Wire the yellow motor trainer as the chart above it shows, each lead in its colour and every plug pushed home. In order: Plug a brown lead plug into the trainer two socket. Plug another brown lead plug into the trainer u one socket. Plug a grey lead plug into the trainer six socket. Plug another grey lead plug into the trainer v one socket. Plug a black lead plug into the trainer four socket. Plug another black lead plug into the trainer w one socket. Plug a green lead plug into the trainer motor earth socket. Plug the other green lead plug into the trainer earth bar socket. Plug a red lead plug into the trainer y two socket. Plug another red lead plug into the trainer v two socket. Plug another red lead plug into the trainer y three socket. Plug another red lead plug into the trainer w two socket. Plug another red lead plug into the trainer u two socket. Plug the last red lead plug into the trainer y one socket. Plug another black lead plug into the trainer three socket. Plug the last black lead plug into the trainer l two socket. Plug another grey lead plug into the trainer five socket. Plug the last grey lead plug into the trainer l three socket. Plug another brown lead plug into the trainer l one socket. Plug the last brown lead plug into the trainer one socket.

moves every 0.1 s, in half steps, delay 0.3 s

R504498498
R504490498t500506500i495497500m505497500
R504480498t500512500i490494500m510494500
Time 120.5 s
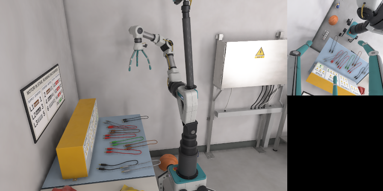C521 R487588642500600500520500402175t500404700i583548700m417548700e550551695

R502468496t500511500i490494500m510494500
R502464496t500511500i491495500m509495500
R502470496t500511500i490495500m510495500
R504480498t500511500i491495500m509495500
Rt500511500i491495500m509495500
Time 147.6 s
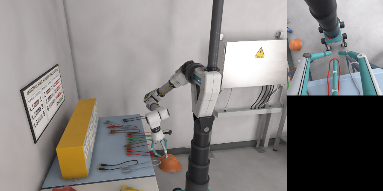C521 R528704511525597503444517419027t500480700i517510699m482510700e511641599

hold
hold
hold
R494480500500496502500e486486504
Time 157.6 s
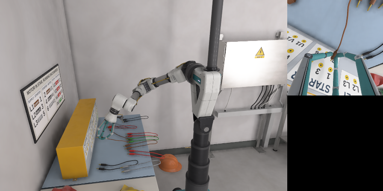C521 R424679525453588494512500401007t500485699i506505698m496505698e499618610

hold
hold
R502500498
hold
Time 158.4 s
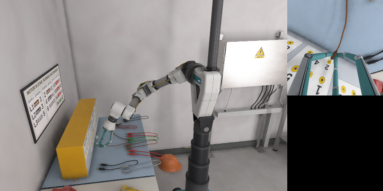C521 R422689521454588494512500401007t500485699i505505697m496505698e499622605

R474498491502510490500t500516495m507488496
R476498491502510490500
R482498492
R490500496500504496500
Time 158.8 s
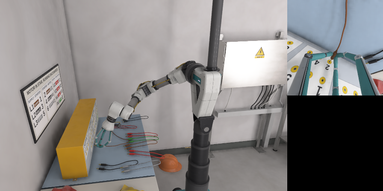C521 R420689521456590495510499400007t500485699i505505697m496505698e498622604

R494502496
R494502496500500502500
R496500498500500514500t500516494i493489496
R500500498499500528500
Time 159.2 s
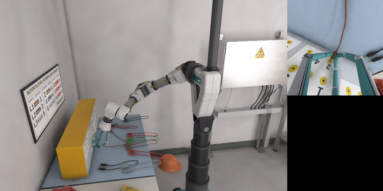C521 R417690520459591497506500400007t500485699i505505697m495505698e496621599

R506498500497500544500
R508496498497500550500
R504494498e523522525
R498492496498500514500t500517494m505488496
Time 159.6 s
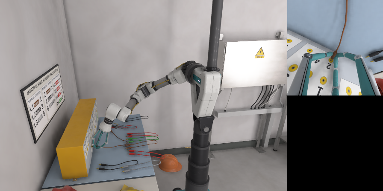C521 R416690520451587497506500400007t500484699i506505698m496505698e497623600

hold
hold
hold
hold
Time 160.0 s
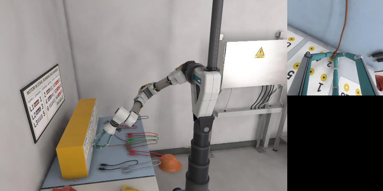C521 R415689520437578496506500400006t500484699i506504698m496505698e501627604

Rt500525490i483484490m513481490
R496496496t500532486i475480485m521477485
R490496496m522476485
R484496496t500531487
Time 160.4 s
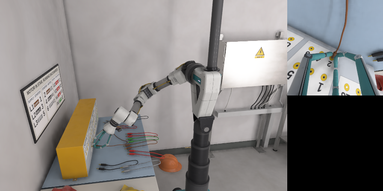C521 R415689520438578496506499400006t500484699i506504698m496505698e501627604

R480494495500502500500
R480494495
R478494495500504500500m526481483
R476494495
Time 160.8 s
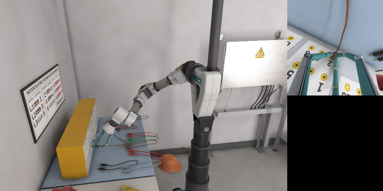C521 R414689519438578496506499400005t500485698i505504697m498505697e501626603

R476496495
R476496493500502502500i472480484
Rt500529488i468483483m523481485
hold
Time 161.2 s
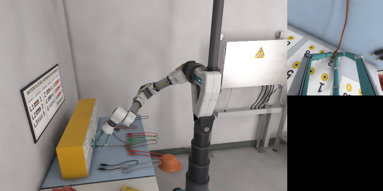C521 R413689520438579497504499400006t500486698i508504697m500505696e500626601

hold
hold
R492496494
R498496496t500521492i475487488m516486490
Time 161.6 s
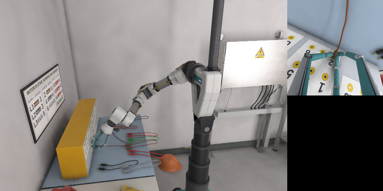C521 R412689520438579498503500400007t500486698i510504698m503505695e499626600

R500498496t500507498i491495497m506495497
R504498496500498504500t500499500i501500500m500501500
R514502500500496516500t500499500m499501500
R526506507499492532500i500501500
R540512511497490548500i499500500
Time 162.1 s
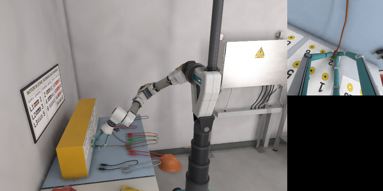C521 R412689519438578498503500400008t500485698i510504698m502505695e500626601

R546514515497488558500t500499500i501501500m499500500
R546514513494488560500
R542514511495488554500t500498500i502500500m499499499e559542540
R532510507495492538500t500497500i504502500m490501500
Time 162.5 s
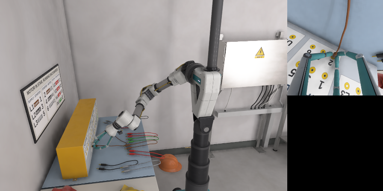C521 R414689520425566495506500400012t500484698i512506698m500508696e504630605

Rt500497501i504503501m485502502
Ri504503501m484502503
Ri502502501m493501502
Rm499500501
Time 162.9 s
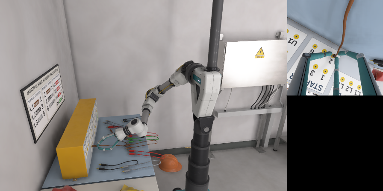C521 R419689522410543489512500401019t500481698i515507698m492509696e514638611

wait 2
Rt500504500i495498500m504498500
hold
Rt500504500i495497500m504498500
Rt500504500i496497500m504498500
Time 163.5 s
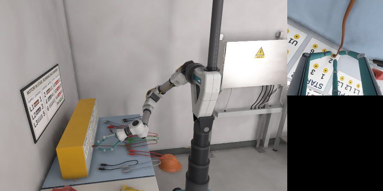C521 R420690522409541488512500401028t500479699i518510700m482510699e515639612

Rt500504500i496497500m504498500
Rt500504500i495497500m504498500
Rt500504500i495498500m504497500
Rt500504500i495498500m504497500
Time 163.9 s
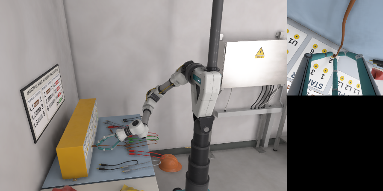C521 R420690522409541488512500401016t500485699i511506700m487508699e515639612

Rt500504500i495497499m504497500
Rt500499500i499500499m505497500
Rt500501500i497499499m502499499
Rt500511496i485492494m514492494
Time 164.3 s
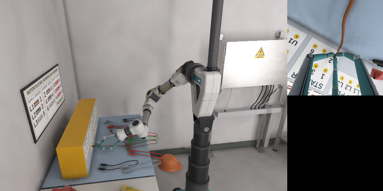C521 R420690522409541488512499401006t500490699i507504700m491505700e515639612

Rt500521492i473485487m525485487
Rt500526488i466481480m533481481
R498498500
R494498500m532481482
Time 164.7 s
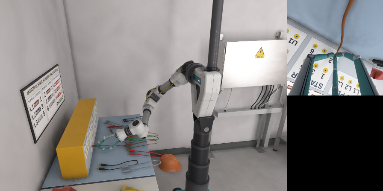C521 R420689522409541488513499401003t500492699i506503700m492505700e515639612

R488498500i467480481
R482496500
R478496501
R474496501
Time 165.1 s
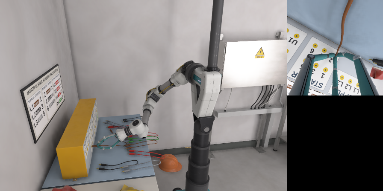C521 R420689522409540488513499401002t500493698i505504700m493504699e515639612

R470496501
R468496501
R474496501
R476498501t500520492i469479483m525483487
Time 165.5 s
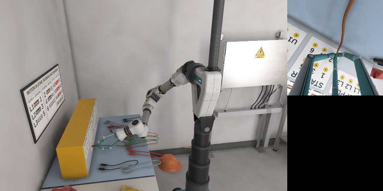C521 R418689521409541488513499401001t500493698i505504700m494504698e515638612

Rt500515495i476483487m519487491
Rt500509498i482487492m512491495
Rt500504500i489491496m505495499
hold
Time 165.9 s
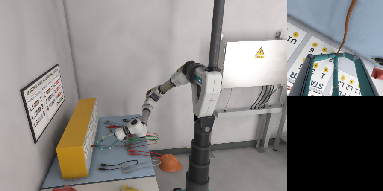C521 R418688521410541488513499401000t500495697i505506700m497504697e514638611

hold
R482500504
R490500504t500505499i489490495
R496500506t500503499i491492496m502497500
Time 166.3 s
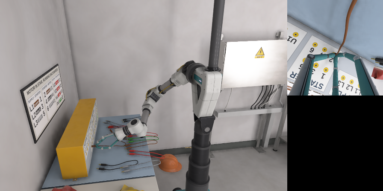C521 R417688521410541488513499401001t500493698i506506700m497504697e514638611

R500500506t500496500i500497498m495501501
R502500504t500490501i508502499m488505502
Rt500488501i511503499m487506502
R508496502t500492501i511502500m490505501
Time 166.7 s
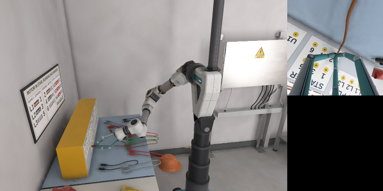C521 R417688521410541488513499401001t500493698i506507700m497504697e514638611

R518490500i505501500m496502500
R532484505i501500500
R546478511502502498500i499500500e509492524
R551472527502514486500e505488522
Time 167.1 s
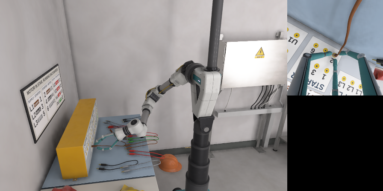C521 R417688522409541488512499401026t500481699i517510699m483510699e515638612

R551470549501532470500e496486512
R538474571499546456500
R524484587497554446500
R510492596495556442500
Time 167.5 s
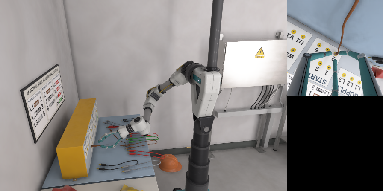C521 R424685526411544492508499400027t500480700i517511700m483510699e516637615

R497496600489558442500
R491496602485558442500
R489498604479558443500
R489500606475558445500
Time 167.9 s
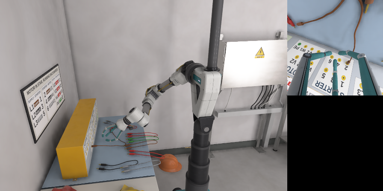C521 R429685542429568515479499402026t500480700i517510700m483510699e514635615

R489502608471558449500e489470520
R487502610467560451500
R487504612463558455500
R489508608461556459500
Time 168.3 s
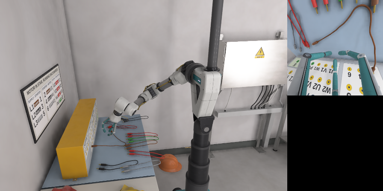C521 R429687560460589524448499415026t500480700i517510700m483510699e511631616

R491514600461552467500
R494520578469540475500
R499526552478526485500
R501522528
